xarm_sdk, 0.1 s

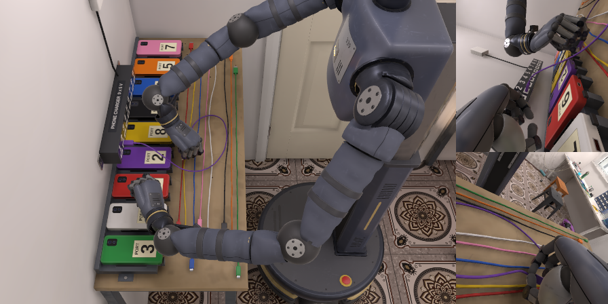R 509 24 18, 6 10 -99, -88 47 -1, 0, tips 18 38 107, 20 50 108, 7 45 63, -10 41 56, -22 41 51. L 632 196 80, 64 -42 -64, 2 85 -53, 1, tips 17 -35 106, 18 -58 108, 6 -43 74, -10 -40 66, -21 -39 59. Base. Camera 368 805 1144, 2 -58 -82, -100 -3 0
right.set_servo_cartesian([508.8, 24.0, 17.6, -179.6, 6.9, -118.0])
right.set_gripper_position(0)
right.move_thumb(18.1, 37.6, 106.5)
right.move_index(19.6, 50.4, 108.2)
right.move_middle(6.8, 44.5, 63.0)
right.move_ring(-10.0, 41.4, 56.5)
right.move_little(-21.5, 40.8, 51.3)
left.set_servo_cartesian([631.5, 195.6, 80.4, -140.3, 33.6, -156.7])
left.set_gripper_position(5)
left.move_thumb(17.2, -35.3, 106.2)
left.move_index(18.3, -58.3, 107.8)
left.move_middle(5.8, -43.4, 73.8)
left.move_ring(-10.0, -40.1, 65.8)
left.move_little(-21.4, -38.8, 59.1)
base.move(0.0, 0.0, 0.0)

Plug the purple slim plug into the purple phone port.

right.set_servo_cartesian([508.5, 24.7, 18.0, -179.9, 7.3, -120.3])
right.move_thumb(19.1, 49.1, 100.0)
right.move_index(21.6, 38.8, 99.7)
right.move_middle(6.8, 44.7, 63.0)
right.move_ring(-10.7, 43.2, 55.6)
right.move_little(-21.1, 40.8, 51.3)
left.set_servo_cartesian([631.3, 195.6, 80.3, -140.3, 33.6, -156.7])
left.set_gripper_position(4)
left.move_thumb(17.3, -35.4, 106.2)
left.move_index(18.2, -58.0, 107.6)
left.move_middle(5.7, -43.5, 73.9)
left.move_ring(-10.1, -40.2, 65.7)
left.move_little(-21.1, -38.9, 59.2)
base.move(0.2, 0.0, 0.0)
